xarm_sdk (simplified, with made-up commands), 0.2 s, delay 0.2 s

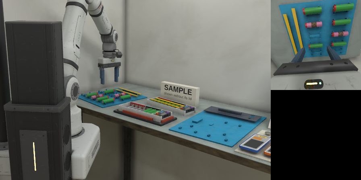R 554 -100 899, -1 0 -100, -72 69 0, 77. Camera -1035 -352 1257, 97 7 -25, 8 -100 1
arm.set_servo_cartesian([553.8, -99.9, 898.5, 179.8, -0.2, -133.9])
arm.set_gripper_position(594)

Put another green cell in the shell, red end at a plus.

arm.set_servo_cartesian([561.7, -94.9, 898.3, 179.9, 0.1, -134.1])
